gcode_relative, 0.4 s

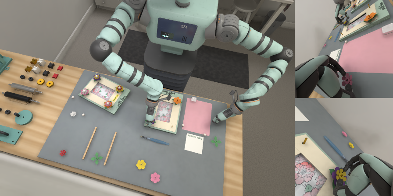R 486 -18 42, 0 0 -100, 100 -1 0, 14, tips 14 19 91, 15 56 92, 5 37 57. L 387 330 39, 0 0 -100, -70 71 0, 17, tips 13 -13 91, 15 -48 92, 6 -37 56. Base. Camera 812 14 911, -46 -8 -88, -24 97 4

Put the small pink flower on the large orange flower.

T1 G91 G1 X0.0 Y0.2 Z13.6 A0.0 B0.0 C0.0 S21.6
T1 M100 (thumb) -1.2 -3.0 -0.9
T1 M100 (index) -1.1 7.1 0.1
T1 M100 (middle) 0.0 0.0 4.1
T2 G91 G1 X-21.6 Y-89.7 Z36.6 A0.3 B-0.1 C-5.4 S1.3
T2 M100 (thumb) 0.2 -2.3 -0.3
T2 M100 (index) 0.8 2.1 -0.4
